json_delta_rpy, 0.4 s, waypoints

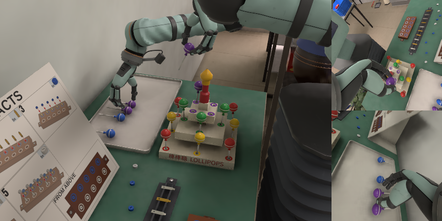R 580 -182 851, -13 -12 -98, 71 68 -18, 32, tips 12 17 105, 20 61 105, 5 62 105. L 403 -77 1076, 42 -22 -88, 74 -49 47, 18, tips 12 -22 104, 20 -53 106, 5 -53 105. Base. Camera 403 713 1398, 6 -84 -54, -100 -8 2

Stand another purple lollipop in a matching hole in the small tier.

{"right": {"position": {"x": 0.0, "y": 0.2, "z": 0.1}, "rotation": {"roll": 0.0, "pitch": -0.1, "yaw": 0.0}, "thumb": {"thumb_x": 0.1, "thumb_y": 0.0, "thumb_z": 0.0}, "index": {"index_x": 0.0, "index_y": 0.1, "index_z": 0.0}, "middle": {"middle_x": 0.0, "middle_y": -0.1, "middle_z": 0.0}}, "left": {"position": {"x": -13.6, "y": 22.7, "z": -49.9}, "rotation": {"roll": 6.6, "pitch": 14.3, "yaw": -18.6}, "grip": 0.04, "thumb": {"thumb_x": 1.0, "thumb_y": -12.4, "thumb_z": -3.7}, "index": {"index_x": -1.2, "index_y": 8.0, "index_z": -2.3}, "middle": {"middle_x": -0.1, "middle_y": 5.4, "middle_z": -2.0}}, "base": {"forward": 0.1, "left": 0.0, "turn_left": 0.0}}
